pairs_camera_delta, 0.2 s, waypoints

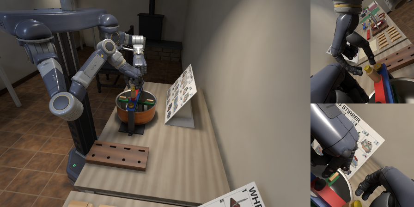R -116 -93 852, -5 79 62, 100 0 9, 28, tips 15 23 124, 24 66 126, 6 66 125, -10 41 61, -22 40 55. L -107 -141 928, -3 93 36, -16 -36 92, 0, tips 21 -44 80, 17 -48 124, 7 -43 74, -10 -40 66, -22 -39 60. Base. Camera 696, 7 -82 -57

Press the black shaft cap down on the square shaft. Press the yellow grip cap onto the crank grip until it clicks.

R: position x=+2 y=-17 z=-12 rotation rx=+0.1 ry=+0.0 rz=+0.0 grip=+4 thumb thumb_x=+0 thumb_y=+0 thumb_z=+0 index index_x=-1 index_y=+5 index_z=-1 middle middle_x=+0 middle_y=+4 middle_z=+0 ring ring_x=+0 ring_y=-2 ring_z=+3 little little_x=+0 little_y=+0 little_z=+1 | L: position x=+0 y=+0 z=+0 thumb thumb_x=+0 thumb_y=+0 thumb_z=+0 index index_x=+0 index_y=-1 index_z=+1 middle middle_x=+0 middle_y=+0 middle_z=+0 ring ring_x=+0 ring_y=+0 ring_z=+0 little little_x=+0 little_y=+1 little_z=+0 | base forward=+0 left=+0 turn_left=+0.0
